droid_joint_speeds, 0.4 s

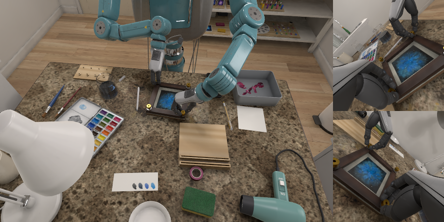R joints 45 12 -69 112 1 -105 77, 434 -20 47, 0 0 -100, 99 -16 0, 8, tips 12 35 124, 24 56 125, 6 60 126. L joints 75 16 -68 43 99 -70 -74, 597 106 48, -1 0 -100, -1 100 0, 8, tips 19 -36 124, 24 -58 125, 6 -60 125. Torso joints 268. Base. Camera 1071 98 672, -60 -8 -80, -12 99 0

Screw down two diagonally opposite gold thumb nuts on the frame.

[0.00, 0.00, 0.00, 0.00, 0.00, 0.00, 0.00, 0.85, 0.001, -0.010, -0.002, 0.001, 0.011, -0.002, -0.001, 0.011, -0.001, 0.00, 0.00, 0.00, -0.01, 0.00, 0.00, 0.00, 0.86, -0.002, 0.011, 0.001, 0.003, -0.011, 0.001, 0.000, -0.010, 0.001, 0.000, 0.000, 0.000, 0.000]
